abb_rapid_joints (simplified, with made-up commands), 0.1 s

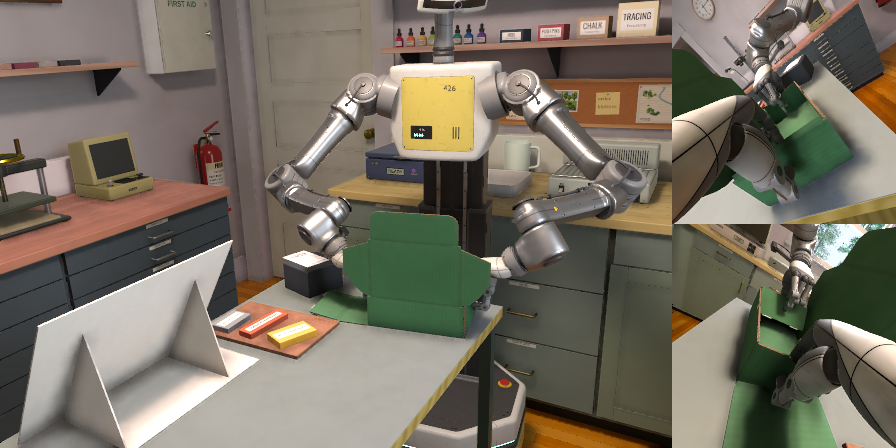R joints 38 34 -51 96 79 -46 -28, 586 -17 29, -4 29 -96, 27 92 27, 0, tips 19 45 122, 19 61 124, 7 49 68, -11 46 59. L joints 32 48 -37 92 106 -60 -67, 593 196 52, 4 -32 -95, -4 94 -33, 18, tips 16 -26 122, 17 -75 123, 7 -45 71, -11 -43 71. Torso joints 803. Base. Camera 1818 474 637, -86 -42 -30, -42 91 -5
T_ROB_R: MoveAbsJ [37.5,34.3,-51.2,96.4,78.7,-45.9,-27.8], v10, fine, tool0;
T_ROB_R: g_MoveTo 0.0;
T_ROB_R: Set_thumb [18.7,44.6,121.8];
T_ROB_R: Set_index [18.9,60.9,124.2];
T_ROB_R: Set_middle [6.7,49.4,68.1];
T_ROB_R: Set_ring [-10.7,46.4,59.5];
T_ROB_L: MoveAbsJ [32.4,48.4,-37.0,91.6,106.4,-59.9,-66.9], v10, fine, tool0;
T_ROB_L: g_MoveTo 18.1;
T_ROB_L: Set_thumb [15.6,-25.9,122.4];
T_ROB_L: Set_index [17.2,-75.5,123.4];
T_ROB_L: Set_middle [7.4,-44.9,70.6];
T_ROB_L: Set_ring [-11.0,-43.3,71.3];
Set_torso [802.6];
Set_base [0.0,0.0,0.0];

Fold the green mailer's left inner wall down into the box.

T_ROB_R: MoveAbsJ [37.7,33.6,-51.7,94.8,79.4,-46.4,-28.2], v80, fine, tool0;
T_ROB_R: Set_thumb [19.6,56.0,117.7];
T_ROB_R: Set_index [21.0,48.1,117.6];
T_ROB_R: Set_middle [7.0,48.8,67.5];
T_ROB_R: Set_ring [-11.0,47.1,60.1];
T_ROB_L: MoveAbsJ [32.7,46.5,-38.0,88.4,106.3,-60.6,-68.2], v150, fine, tool0;
T_ROB_L: g_MoveTo 17.7;
T_ROB_L: Set_thumb [15.7,-26.0,122.5];
T_ROB_L: Set_index [17.0,-74.9,123.1];
T_ROB_L: Set_middle [6.7,-46.2,88.4];
T_ROB_L: Set_ring [-10.9,-43.4,71.6];
Set_torso [800.5];
Set_base [-0.1,0.1,0.0];
